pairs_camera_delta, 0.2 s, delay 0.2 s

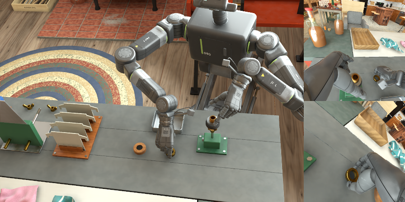R 81 219 1569, 10 66 74, -16 75 -65, 24, tips 15 20 124, 15 73 125, 6 45 63, -10 43 56, -22 42 51. L 246 46 1422, -59 55 59, -1 -74 67, 66, tips 15 9 124, 15 -101 125, 6 -44 75, -10 -40 66, -21 -39 60. Camera 1329, -10 -67 -74

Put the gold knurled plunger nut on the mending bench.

R: position x=+0 y=+1 z=+1 rotation rx=-0.1 ry=+0.1 rz=+0.2 grip=-15 thumb thumb_x=+1 thumb_y=+9 thumb_z=-2 index index_x=+1 index_y=-9 index_z=-2 middle middle_x=+0 middle_y=-1 middle_z=+1 ring ring_x=+0 ring_y=+0 ring_z=+0 little little_x=+0 little_y=+0 little_z=+0 | L: position x=+0 y=+4 z=+4 rotation rx=+0.0 ry=+0.0 rz=+0.0 grip=-2 thumb thumb_x=+0 thumb_y=-3 thumb_z=+0 index index_x=+0 index_y=+1 index_z=+0 middle middle_x=+0 middle_y=+1 middle_z=+1 ring ring_x=+0 ring_y=+0 ring_z=+0 little little_x=+0 little_y=+0 little_z=+1
